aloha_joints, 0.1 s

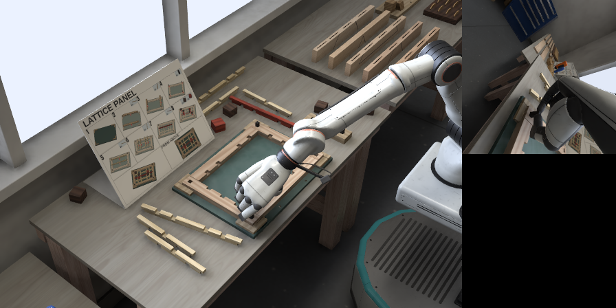R joints -60 27 88 -3 22 -44, 440 652 38, 41 4 -91, 2 100 5, 0, tips 25 51 154, 26 80 157, 9 64 89, -14 61 79, -31 59 72. Torso joints 324. Base. Camera -255 1600 1318, 47 -58 -67, -78 -62 0
[-1.050, 0.474, 1.540, -0.046, 0.375, -0.763, 0.00, 0.025, 0.051, 0.154, 0.026, 0.080, 0.157, 0.009, 0.064, 0.089, -0.014, 0.061, 0.079, -0.031, 0.059, 0.072, 0.324, 0.000, 0.000, 0.000]

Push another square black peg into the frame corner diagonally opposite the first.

[-1.051, 0.475, 1.544, -0.045, 0.370, -0.762, 0.00, 0.026, 0.056, 0.152, 0.026, 0.076, 0.154, 0.009, 0.064, 0.089, -0.014, 0.061, 0.079, -0.031, 0.059, 0.072, 0.324, 0.000, 0.000, 0.000]
